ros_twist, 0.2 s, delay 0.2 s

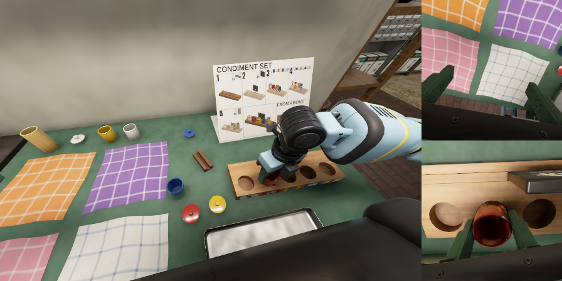R 377 -243 56, 1 -1 -100, 16 -99 1, 50. L 359 330 280, -1 0 -100, 0 -100 0, 110. Base. Head -12 48. Camera 206 -16 463, 65 -14 -74, -21 -98 0

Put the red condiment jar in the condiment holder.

right_twist: {linear: {x: -0.003, y: 0.003, z: -0.005}, angular: {x: 0.02, y: -0.01, z: 0.00}}
right_gripper: {position: 0.066}
left_twist: {linear: {x: 0.000, y: 0.000, z: 0.000}, angular: {x: 0.00, y: 0.00, z: 0.00}}
left_gripper: {position: 0.110}
cmd_vel: {linear: {x: 0.000, y: 0.000}, angular: {z: 0.00}}
head: {pan: 0.00, tilt: 0.00}
